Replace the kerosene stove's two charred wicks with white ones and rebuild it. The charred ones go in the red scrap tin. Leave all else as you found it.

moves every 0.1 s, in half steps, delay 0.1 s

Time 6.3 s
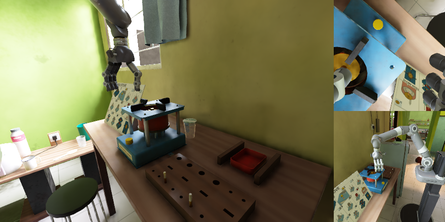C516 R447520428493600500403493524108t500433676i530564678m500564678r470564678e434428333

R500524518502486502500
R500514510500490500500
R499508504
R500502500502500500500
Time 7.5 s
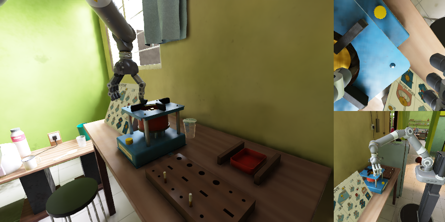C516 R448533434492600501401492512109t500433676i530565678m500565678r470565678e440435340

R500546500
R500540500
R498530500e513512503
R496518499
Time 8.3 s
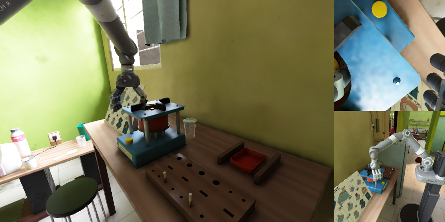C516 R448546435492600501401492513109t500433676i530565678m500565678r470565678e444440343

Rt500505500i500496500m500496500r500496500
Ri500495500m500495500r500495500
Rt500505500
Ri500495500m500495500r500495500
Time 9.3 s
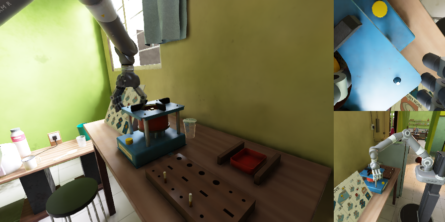C516 R448546435492600501401492513095t500436676i530552678m500555678r470552678e444440343

Ri500495500m500501500r500495500
Ri500495500r500495500
Ri500495500r500495500
Ri500495500r500495500
Ri500495500r500495500
Ri500495500r500495500
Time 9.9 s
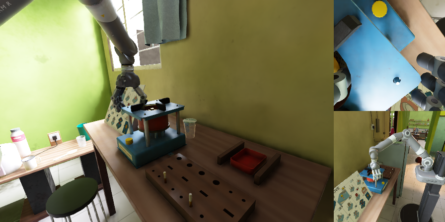C516 R448546435492600501401492513096t500436676i530545678m500556678r470545678e443440343

Ri500495500r500495500
Ri500495500r500495500
Ri500495500r500495500
Ri500495500r500495500
Ri500495500r500495500
Ri500495500r500495500
Ri500495500r500495500
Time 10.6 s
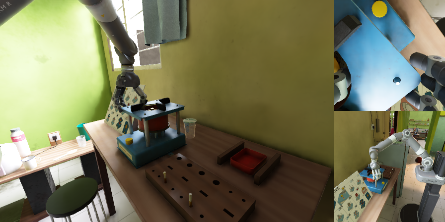C516 R448546435492600501401492513096t500436676i530535678m500556678r470535678e444440343

Ri500495500r500495500
Ri500500499r500495500
Rt500510500i500497499m500497500r500497499
Rt500523499i500491498m500490500r500492498
Rt500534497i500485496m500484499r500486496
Rt500535495i500482495m500483498r500483495
Rt500535495i500481495m500481498r500482495
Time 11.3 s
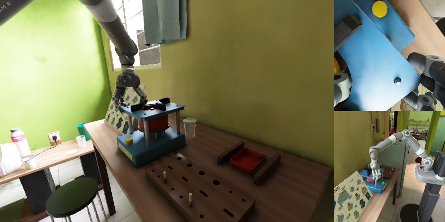C516 R448546435491600501401491513091t500440676i530533678m500555678r470532678e444440343

hold
hold
Rr500482495
hold
R500496500
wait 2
R500494498
R500490498499500496500
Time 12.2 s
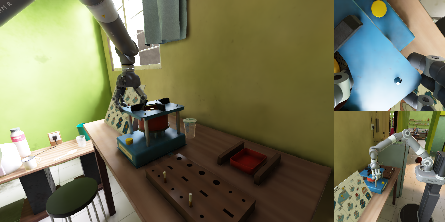C516 R448546435491600501401491513090t500441675i530533678m500555678r470532678e444440343

R500488498498500492500
R500486500500500492500
R500484500501500494500
R502482498
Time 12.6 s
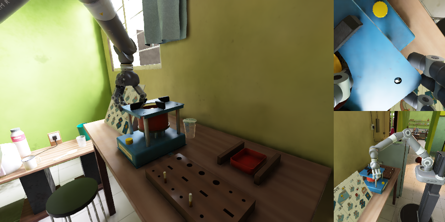C516 R448544435493600501401493513090t500441676i530533678m500555678r470532678e442439343

R502480500499500494500
R502482500
R500488500499500494500
R500494498499500494500
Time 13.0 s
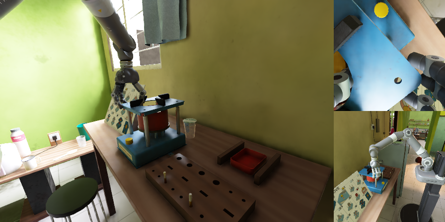C516 R448541435494600501401494513090t500441676i530533678m500555678r470532678e441437342

hold
hold
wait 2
R502498500501500494500
hold
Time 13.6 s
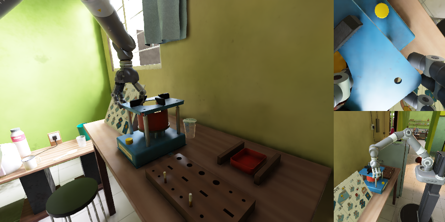C516 R448541435494600501401494513090t500441676i530533678m500555678r470532678e441437342

R500496498
R500496498
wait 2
R500486498500500498500
R502474498500500500500
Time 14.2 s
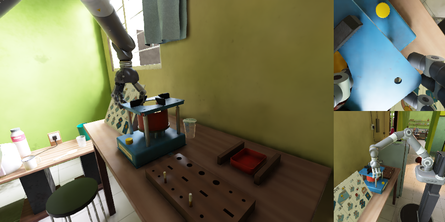C516 R449541434495600501401495513090t500441676i530533678m500555678r470532678e441437342

R514462491500504500500
R528460479498512500500
R550464460500522500500
R573472444502532498500
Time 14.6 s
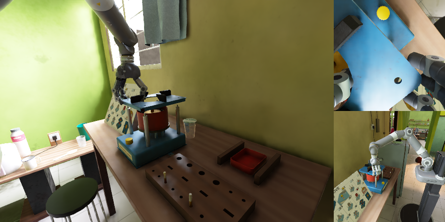C516 R451535432492600501402492517090t500441676i530533678m500555678r470532678e441435339

R583474434499538496500
R586476435499538496500
R584476438499536496500
R580478438499536496500
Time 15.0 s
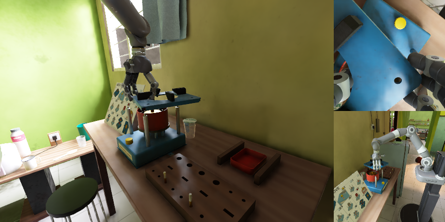C516 R469530419492600504410491542090t500441676i530533678m500555678r470532678e442430328

R577482443499534494500
R575492452497530495500
R580510463497514497500
R591528467497498497500e552536494
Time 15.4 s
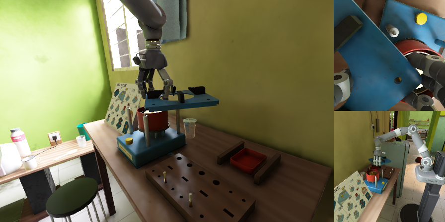C516 R486527407494600507424491564090t500441676i530533678m500555678r470532678e443428321

R593542468497490497500e559546499
R587552470497492497500e551546507
R569554472497508497500e539536508
R555554473499526494500e530526503
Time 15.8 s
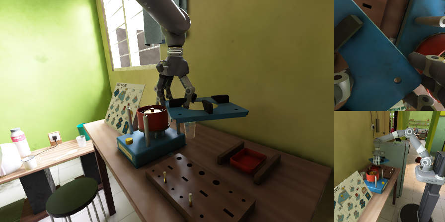C516 R504534401493600506422491562090t500441676i530533678m500555678r470532678e455438320

R555560465499536494500e525524502
R558570460499538494500e527530500
R560574459499536494500e531534501
R560572459499536496500e531536503
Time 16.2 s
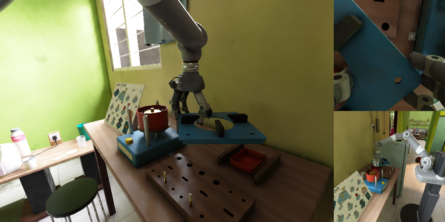C516 R520551393495600507438491578090t500441676i530533678m500555678r470532678e462445319

R560570459499538496500e530538503
R558572460499538496500e530542503
R552564466499534496500e527540508
R541556472497530495500
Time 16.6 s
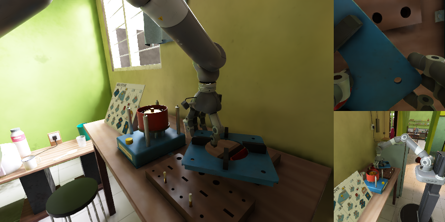C516 R533568384497599510463490592090t500441676i530533678m500555678r470532678e470455318

R525552482497518495500
R510552491
R503540497498500498500
R500526500
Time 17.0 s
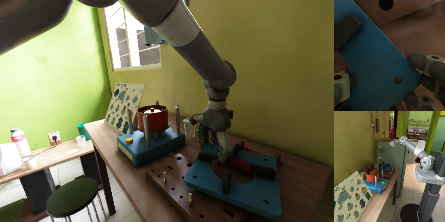C516 R540579379499599510476490597090t500441676i530533678m500555678r470532678e474462318

R498514498500500498500
R498508500502500500500
R500504500
hold
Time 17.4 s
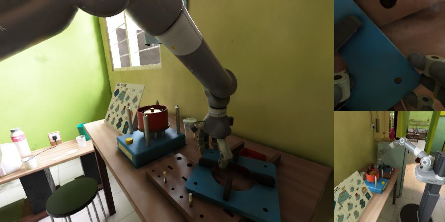C516 R540586379499599513476488596090t500442675i530533678m500555678r470532678e475465317

hold
hold
R498500498500500502500t500525498i500486497m500485499r500486496
Rt500508500i500495499m500495500r500495499
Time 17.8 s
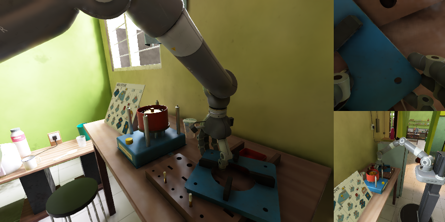C516 R540586379499599512476488596090t500442675i530533678m500555678r470532678e475465318

R500500500t500499500i500501500m500501500r500501500
Rt500498500i500502500m500502500r500502500
Rt500497500i500503500m500503500r500503500
Rt500497500i500504500m500504500r500504500
Rt500488500i500522500m500511500r500521500
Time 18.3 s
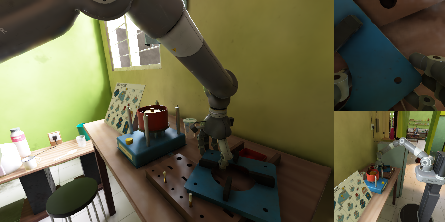C516 R540586379498599512477488596095t500439675i530536678m500557678r470535678e476466318

Rt500485500i500533499m500514500r500532499
Rt500490501i500526500m500509500r500527500
Rt500498500i500513499m500501499r500515499
Rt500504500m500496500r500504500
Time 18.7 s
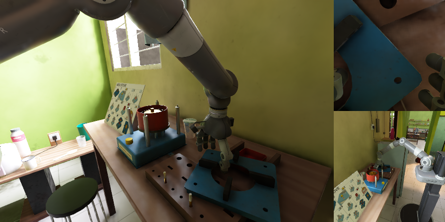C516 R540586379498599512477488596120t500427676i530563678m500570678r470562678e476466318

Rt500506500
hold
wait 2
R500490500
R500476500
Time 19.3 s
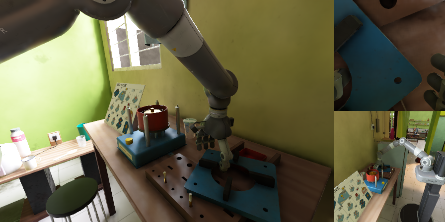C516 R540586379498599512477488596111t500432676i530566678m500566678r470566678e476466318

R500456500
R496438501
R483420508498496500500
R469412517498494500500t500495500i500505500m500505500r500505500
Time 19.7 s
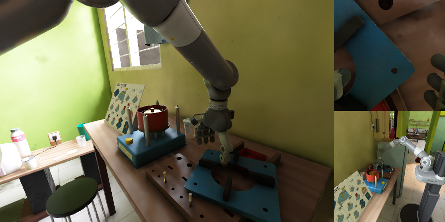C516 R540577380498599512477488596110t500432676i530566678m500566678r470566678e473461317

R455412529498494500500t500487500i500513500m500514500r500514500
R446418535498492500500t500479500i500519501m500516501r500519500
R443420536496490501500t500483501i500516501m500515500r500516500
R443420536496490501500
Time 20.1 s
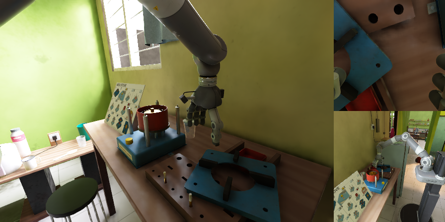C516 R531558385498599511471489595133t500421676i530578678m500578679r470578679e465448318

R443420536496490499500i500506500m500508500r500506500
R443424538498490498500t500496499m500506499
R436434543498490500500t500496499i500503499
R428450552496488501500r500501500
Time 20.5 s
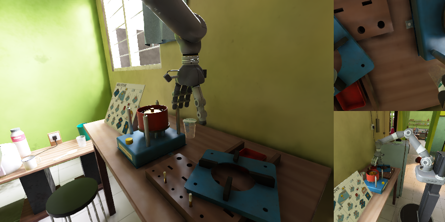C516 R518541393499600509464492593152t500411677i530590678m500590678r470590678e455438320

R424472561496486499500
R421490567496486499500
R421500567496486499500e485502534
R423504567496484499500
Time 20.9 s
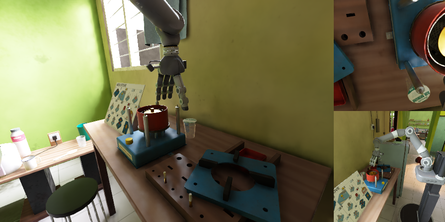C516 R501533406499600506455494589152t500407676i530591678m500591678r470591678e447433326

R424506569496484499500
R424506569496484499500
R434506560496486499500
R447506547498488498500
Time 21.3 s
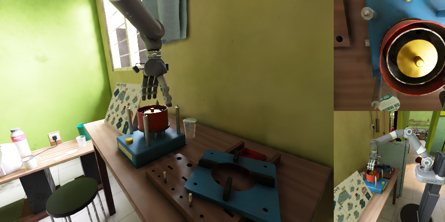C516 R484534421499600502444498583152t500407676i530591678m500591678r470591678e444435335

R464504531500492500500
R478502519500496500500
R490500509500498500500
hold
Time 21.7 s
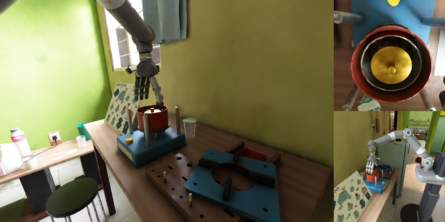C516 R475535429500600500439500579152t500407676i530591678m500591678r470591678e442437341

hold
hold
Rt500496498i500504498m500504498r500504498
Rt500487491i500514492m500514492r500514492
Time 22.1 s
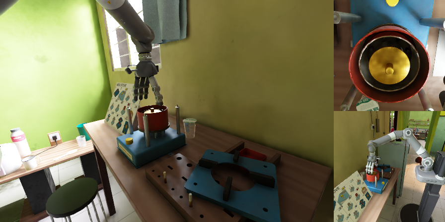C516 R475535429500600500439500579152t500407676i530591678m500591678r470591678e442437341

Rt500478485i500523487m500522487r500521487
Rt500476482i500523485m500523485r500521486
Ri500516488m500517488r500517488
Rt500490491i500508493m500509493
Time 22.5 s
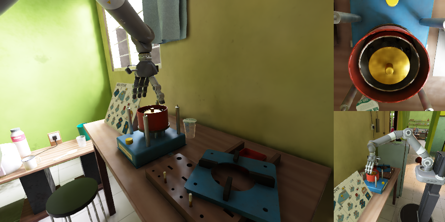C516 R475535429500600500439500579152t500390665i530610667m500610667r470609668e442437341

hold
hold
R503506503t500505505i500495503m500495503r500496502
R505516505t500512511i500487509m500487509r500487508
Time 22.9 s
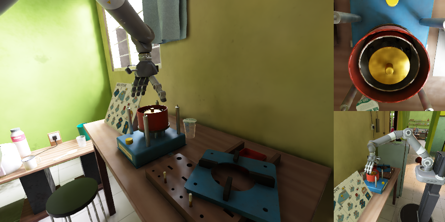C516 R475535429500600500439500579152t500381656i530618661m500619660r470618661e442437341

R508532508t500513511
R511544512t500515511i500490507m500489507r500490507
R508550508t500509507i500492505m500491506r500493505
R503548503t500507505i500493504m500493505r500494504
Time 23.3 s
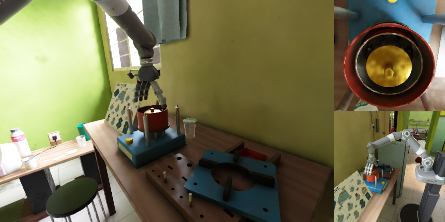C516 R477542431500600500439500579152t500392666i530606669m500606668r470606668e444440344

R500536500t500505503i500494504m500495504r500494504
R498522498m500496502r500495503
hold
R500502500
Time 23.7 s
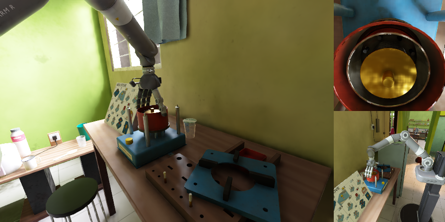C516 R477550431500600500439500579152t500399671i530599673m500600673r470600673e446443346

hold
Rt500505503i500495503m500497502r500495503
hold
Rt500505503i500495503m500497502
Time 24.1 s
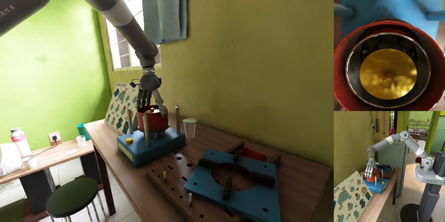C516 R477550431500600500439500579152t500401672i530596675m500597674r470596675e446443346

Rt500505502i500494502m500496502r500496502
Rt500504502i500494501m500496502r500496502
Ri500495501m500496502r500496502
Ri500494500m500497502r500496501
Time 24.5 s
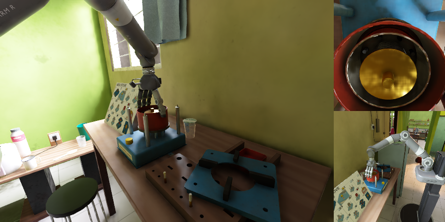C516 R477550431500600500439500579152t500406675i530588678m500593677r470592677e446443346

Rt500503500i500494500m500496501r500494500
Rt500504500i500495500m500493500r500495500
Rt500503500i500495500m500494500r500495500
Rt500497499i500495500m500501500r500495500
Rt500497500i500499500r500495500
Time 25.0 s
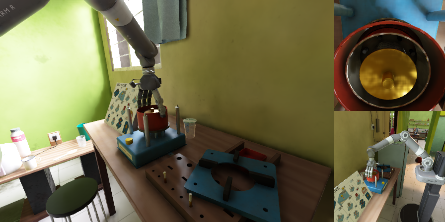C516 R477551431500600500439500579152t500409675i530582678m500587677r470584678e446443346

Rr500495500
Rr500495500
Rr500495500
Rt500508503i500496501m500496501r500499500
Rt500514505i500493501m500493502r500497501
Rt500519507i500491502m500491503r500494502
